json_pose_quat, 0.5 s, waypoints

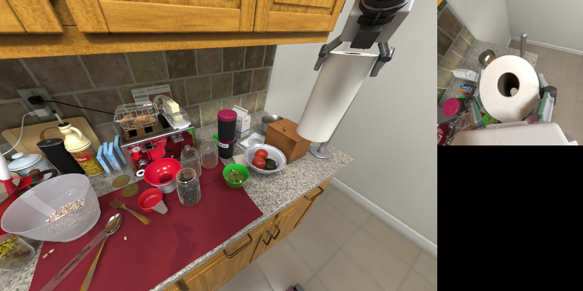R 581 100 1334, 64 -11 -76, -17 -99 -1, 105. Base. Head 23 38. Camera 60 234 1412, 73 31 -62, 39 -92 0
{"arm": {"position": [0.581, 0.100, 1.334], "rotation": [0.027, 0.934, -0.082, 0.347], "gripper": 0.105}, "base": [0.000, 0.000, 0.000], "head": [0.402, 0.662]}

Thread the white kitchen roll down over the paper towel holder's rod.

{"arm": {"position": [0.580, 0.100, 1.334], "rotation": [0.029, 0.933, -0.083, 0.348], "gripper": 0.104}, "base": [0.041, -0.031, -0.125]}
